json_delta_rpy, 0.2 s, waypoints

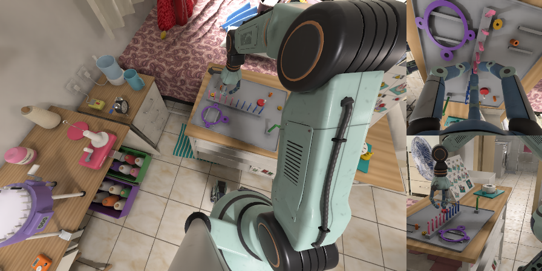R 506 229 138, -1 0 -100, 92 -39 -1, 19, tips 0 -18 146, 15 9 146, -15 9 146. Base. Camera 26 225 704, 35 10 -93, 26 -96 0

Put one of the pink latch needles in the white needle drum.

{"arm": {"position": {"x": 8.1, "y": 58.3, "z": 1.0}, "rotation": {"roll": 0.6, "pitch": -0.4, "yaw": 11.0}, "thumb": {"thumb_x": 0.0, "thumb_y": -0.2, "thumb_z": 0.1}, "index": {"index_x": -0.3, "index_y": -0.4, "index_z": -0.3}, "middle": {"middle_x": -0.3, "middle_y": 0.0, "middle_z": -0.3}}, "base": {"forward": 0.0, "left": 0.1, "turn_left": 0.0}}
